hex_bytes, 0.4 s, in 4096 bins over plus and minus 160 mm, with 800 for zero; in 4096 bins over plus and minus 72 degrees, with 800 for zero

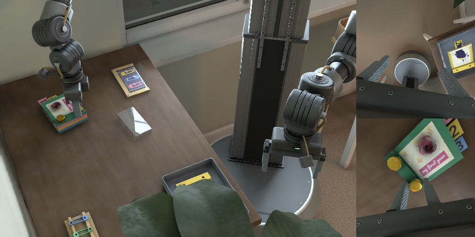R -317 1125 1124, 0 100 0, -15 0 99, 32. L 264 1002 786, 0 100 0, -98 0 19, 110. Base. Camera 1181, -1 72 69, 100 1 0

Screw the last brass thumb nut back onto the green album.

7F18067F4801800656B4A800800800800800800000800800800
